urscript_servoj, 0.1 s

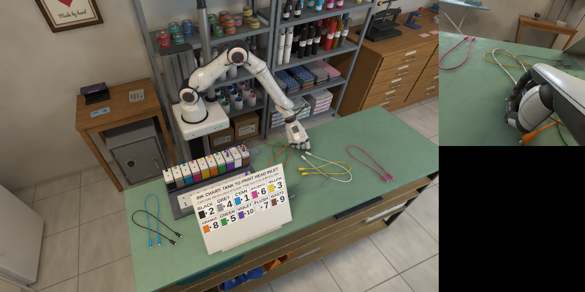R joints -63 44 102 -96 38 154, 472 560 850, 12 39 -91, 96 -29 1, 0, tips 24 52 154, 26 79 157, 9 64 89, -14 61 79, -31 60 72. Torso joints 584. Base. Camera 1248 -220 1960, -66 20 -73, 36 93 -7
servoj([-1.0934, 0.7763, 1.7773, -1.6705, 0.6554, 2.6884])
rq_move(255)
set_thumb([0.024, 0.052, 0.154])
set_index([0.026, 0.079, 0.157])
set_middle([0.009, 0.064, 0.089])
set_ring([-0.014, 0.061, 0.079])
set_little([-0.031, 0.060, 0.072])
set_torso([0.584])
set_base([0.000, 0.000, 0.0000])

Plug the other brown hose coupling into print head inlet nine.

servoj([-1.0863, 0.7792, 1.7744, -1.6770, 0.6516, 2.6912])
set_thumb([0.027, 0.063, 0.149])
set_index([0.028, 0.068, 0.151])
set_middle([0.009, 0.064, 0.088])
set_little([-0.031, 0.060, 0.071])
set_base([0.000, 0.000, -0.0001])
